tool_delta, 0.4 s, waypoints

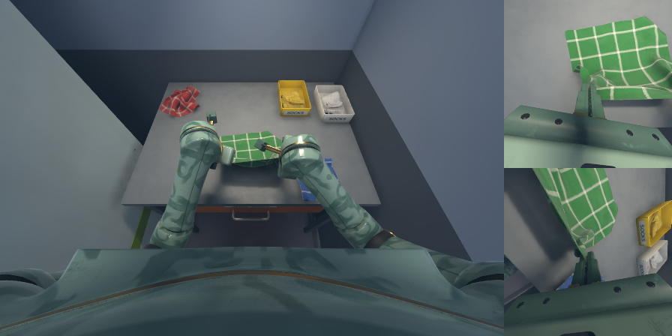R 103 464 303, 1 85 53, 15 -53 84, 2. L -105 461 308, 0 89 45, 96 12 -24, 2. Base. Head 0 60. Camera 1374, 0 87 50, 100 0 0

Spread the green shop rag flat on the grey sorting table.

R489424515509499494498 L431519524496483500498 B500500500
